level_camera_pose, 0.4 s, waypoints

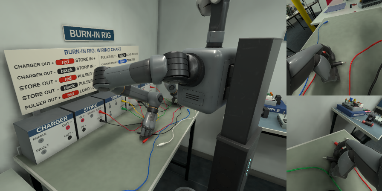R 282 496 1181, -12 94 33, 99 13 0, 12, tips 17 26 108, 26 66 108, 6 44 74, -13 40 67. L -6 496 749, -32 94 13, 0 -14 99, 12, tips 18 -26 108, 26 -65 108, 6 -44 75, -13 -40 66. Base. Camera 495, 0 33 94, 100 0 0
R571624545488594533599513500012t500500500i500500500m500500500r500500500 L498624437468594513500486599012t500500500i500500500m500500500r500500500 B500500500

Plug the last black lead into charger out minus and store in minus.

R570625545488594532599513500010t500502500i500498501 L498625438468594513500486599013t500499500i500500502
